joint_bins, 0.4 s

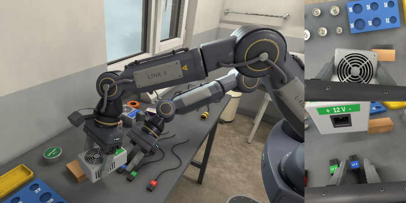R joints -37 95 7 29 29 29 114, 566 400 17, 18 80 -58, 97 -23 0, 36. L joints 6 45 -28 60 -15 59 58, 580 507 100, 7 31 -95, 97 -23 0, 75. Torso joints 437. Camera 265 759 508, 45 -75 -48, -84 -54 6

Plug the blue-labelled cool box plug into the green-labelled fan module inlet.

128 128 128 129 128 127 128 0 128 128 128 128 128 128 128 134 128
